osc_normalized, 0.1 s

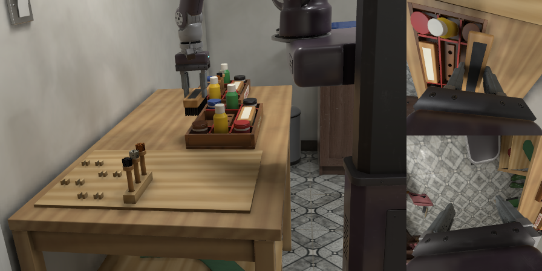R 312 -158 354, 0 0 -100, 0 100 0, 94. L 354 473 141, -1 -1 -100, 10 99 -1, 43. Base. Camera -994 297 480, 94 11 -33, 9 -99 -8

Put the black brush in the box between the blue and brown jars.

[0.000, 0.000, 0.000, 0.000, 0.000, 0.000, -1.00, 0.080, -0.043, -0.048, 0.000, 0.000, 0.000, 0.29, 0.000, 0.000, 0.000]
